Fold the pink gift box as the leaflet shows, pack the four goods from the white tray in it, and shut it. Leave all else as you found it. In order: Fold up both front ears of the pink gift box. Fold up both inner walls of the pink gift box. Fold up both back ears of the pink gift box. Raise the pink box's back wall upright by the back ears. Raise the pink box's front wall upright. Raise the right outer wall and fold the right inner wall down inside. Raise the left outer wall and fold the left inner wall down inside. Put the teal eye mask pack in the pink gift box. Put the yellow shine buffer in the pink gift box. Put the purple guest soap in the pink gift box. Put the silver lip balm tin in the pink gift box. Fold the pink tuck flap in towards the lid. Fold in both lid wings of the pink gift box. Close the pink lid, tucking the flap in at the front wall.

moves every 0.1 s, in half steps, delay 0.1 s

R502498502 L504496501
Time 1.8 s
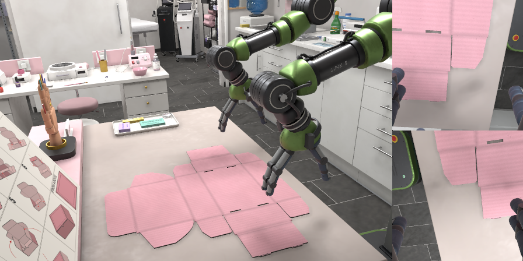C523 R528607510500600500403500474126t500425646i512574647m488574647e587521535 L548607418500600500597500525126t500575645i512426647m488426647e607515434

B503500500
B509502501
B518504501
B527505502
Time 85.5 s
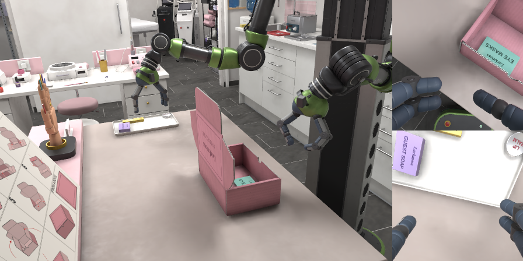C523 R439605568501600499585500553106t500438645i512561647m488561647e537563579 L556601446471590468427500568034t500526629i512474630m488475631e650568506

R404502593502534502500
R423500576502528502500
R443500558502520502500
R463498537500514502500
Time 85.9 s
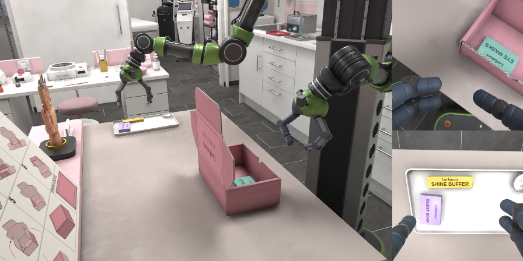C523 R424606582501600499593499537106t500438645i512561647m488561647e526559582 L556600447471590468427500568034t500526629i512474630m488475631e650568506

R483498518
hold
hold
hold
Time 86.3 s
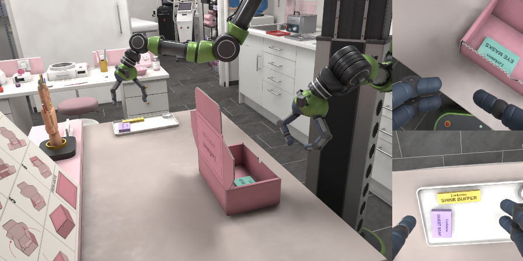C523 R419606587500600499595500531106t500438645i512561647m488561647e522556584 L556601446471590468427500568034t500526629i512474630m488475631e650568506

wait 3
R504496499
hold
hold
R504498499
hold
hold
R502508500t500502501i500499500
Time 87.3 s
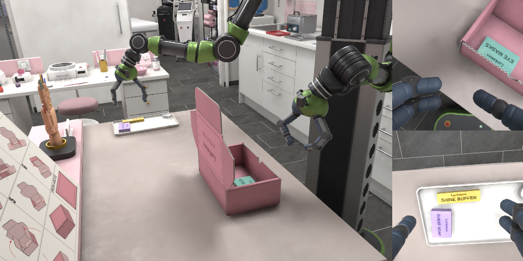C523 R420606587500600499595500531106t500438645i512561647m488561647e522557584 L556601446471590468427500568034t500526629i512474630m488475631e650568506

R502522500t500506501i500496500m500497500
R502540500t500502500i500499500m500500499
R502554500502500502500t500505500i500497500m500497500
R504562499t500497500i500501500m500501500
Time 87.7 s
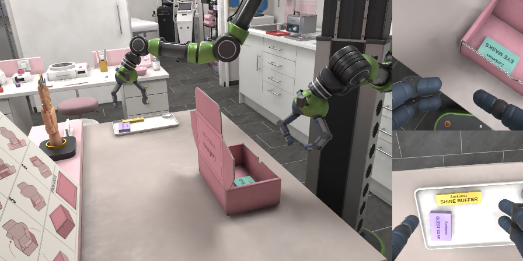C523 R419611587500600499595500531101t500441646i512559647m488559647e522557584 L556601446471590468427500568034t500526629i512474630m488475631e650568506

R504564499t500497500
R502558500
R502548500
R502536502
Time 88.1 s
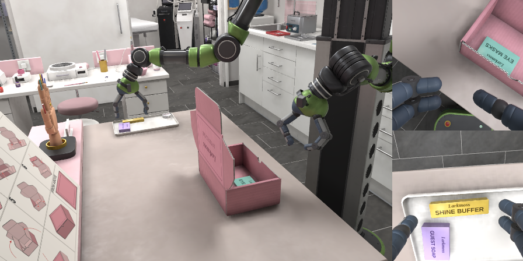C523 R419622587500600500595500531104t500439646i512560647m488560647e522556584 L556601446471590468427500568034t500526629i512474630m488475631e650568506

R504526501
hold
R504504499
hold
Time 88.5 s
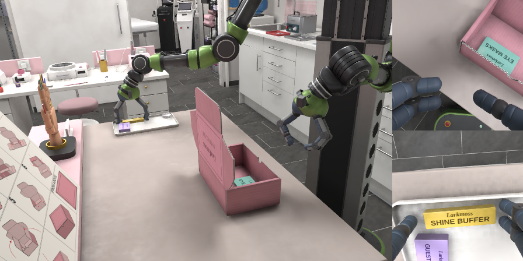C523 R420627587500600500595500531104t500439646i512560647m488560647e521556584 L556601446471590468427500568034t500526629i512474630m488475631e650568506

R502498500
hold
Rt500502500i500497500m500497500
Rt500503500i500496500m500496500
Ri500496500
Rt500503500i500496500m500496500
Rt500503500i500496500m500496500
Rt500503500i500496500m500496500
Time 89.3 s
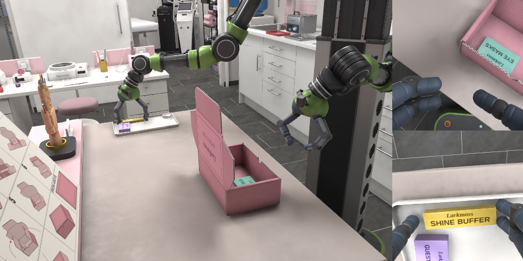C523 R419627587500600500595500531096t500443646i512555647m488556647e521556584 L556601446471590468427500568034t500526629i512474630m488475631e650568506

Rt500503500i500495500m500496500
Rt500503500i500495500m500495500
Rt500503500i500495500m500495500
Rt500499500i500500499m500495500
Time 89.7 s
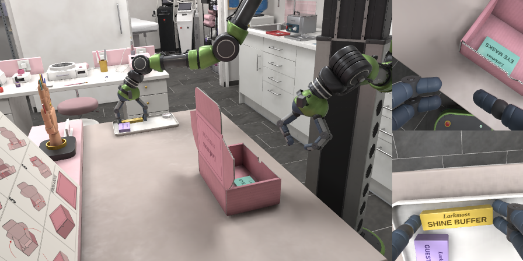C523 R419627587500600500595500531089t500445646i512551647m488552647e521556584 L556601446471590468427500568034t500526629i512474630m488475631e650568506

Ri500501500m500495500
Rt500504500i500496500m500497500
Rt500512500i500492500m500494500
Rt500516500i500488500m500491500
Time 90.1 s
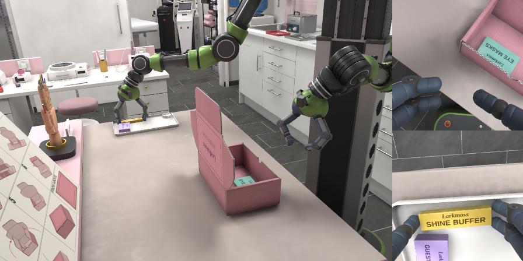C523 R419627587500600500595500531088t500445646i512550646m488549646e521556584 L556601446471590468427500568034t500526629i512474630m488475631e650568506

Ri500490500
Rt500515500i500487500m500488500
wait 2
R502480500
R504458499
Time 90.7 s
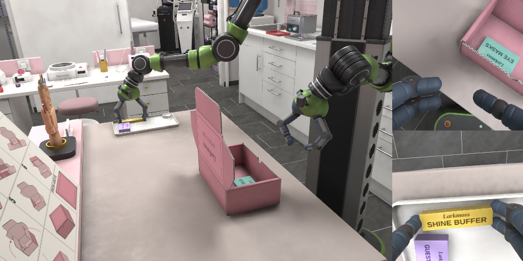C523 R419627587500600500595500531085t500447645i512549646m488549646e521556584 L556601446471590468427501568034t500526629i512474630m488475631e650568506

R509430494500498500500
R520416481500494500500
R550426450500482500500
R584450416500470500500
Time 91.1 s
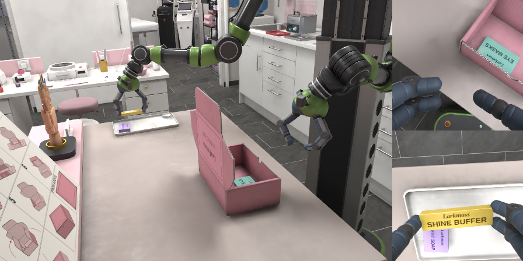C523 R423614583499600500594500535085t500447645i512549646m488549646e526559582 L556600447471590468427501568034t500526629i512474630m488475631e650568506

R605472393500462500500
R612482385500460498500
R613486383500460498500
R613488383500458498500
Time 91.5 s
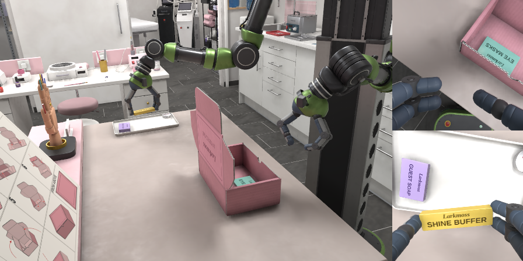C523 R439610566499600501585500553085t500447645i512549646m488549646e538564579 L556601446471590468427501568034t500526629i512474630m488475631e650568506

R615490382498458498500
R615490382498458498500
R615490382498458498500
R613488383500458500500
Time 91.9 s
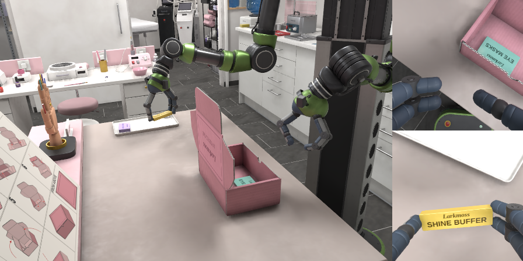C523 R461608543499600500566500575085t500447645i512549646m488549646e556567576 L556601446471590468427501568034t500526629i512474630m488475631e650568506

R613490383500458500500
R613490383500460498500
R613490383498460498500
R613490383498458498500
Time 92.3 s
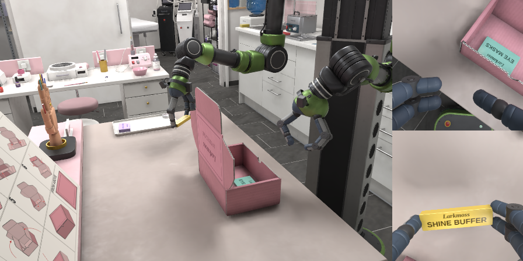C523 R481606522499600501545500589085t500447645i512549646m488549646e564568577 L556601446471590468427500568034t500526629i512474630m488475631e650568506

R611490381498458498500
R608490378498458498500
R598492370498458498500
R588496362500458498500
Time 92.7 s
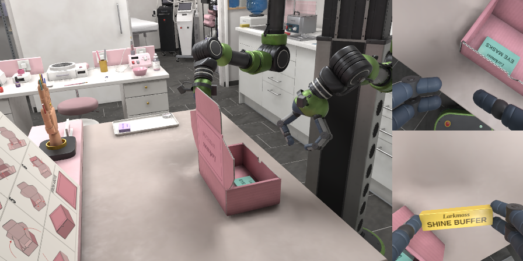C523 R500604500499600500521500598085t500447645i512549646m488549646e564568576 L556601446471590468427500568034t500526629i512474630m488475631e650568506

R577498356500458498500
R572498353498458498500
R568500352498458498500
R568500352498460498500
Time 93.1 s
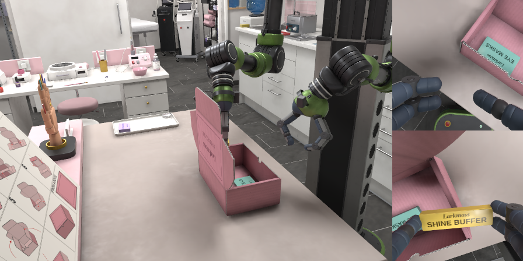C523 R511604478499600501498499600085t500447645i512549646m488549646e559567568 L556601446471590468427500568034t500526629i512474630m488475631e650568506

R560498366498464498500
R553498386498468498500
R540498413498476498500
R529498438498482500500
